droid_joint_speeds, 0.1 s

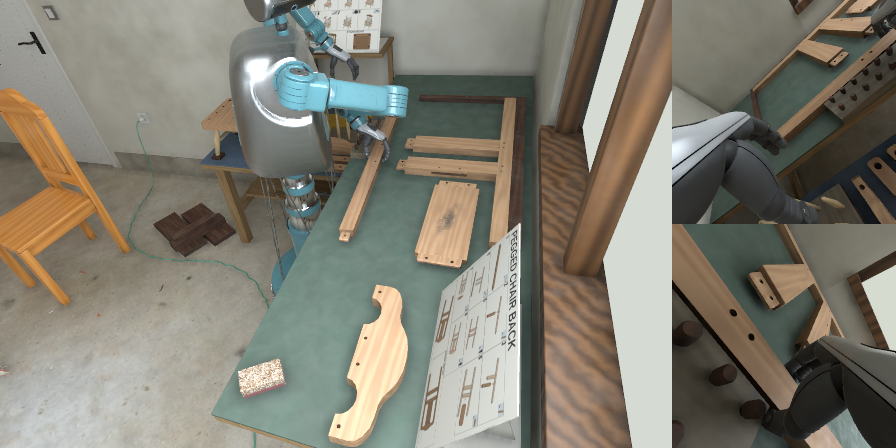R joints 77 -2 -118 108 52 -110 141, 309 -45 17, -12 -23 -97, 89 -46 0, 38, tips 15 20 124, 21 74 125, 4 74 125. L joints 15 129 -56 137 55 3 36, 291 398 168, 0 0 -100, -91 42 0, 80, tips 15 0 124, 21 -95 125, 4 -95 125. Torso joints 341. Base. Camera 13 -1390 896, 6 76 -65, 97 -18 -13

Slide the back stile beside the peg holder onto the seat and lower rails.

[0.00, -0.04, 0.20, -0.46, 0.14, 0.05, -0.14, 0.75, 0.000, 0.000, 0.000, 0.000, 0.000, 0.000, 0.000, 0.000, 0.000, -0.03, -0.01, 0.02, -0.02, 0.00, 0.01, 0.01, 0.17, 0.000, 0.000, 0.000, 0.000, 0.000, 0.000, 0.000, 0.000, 0.000, 0.000, 0.000, 0.000, 0.00]
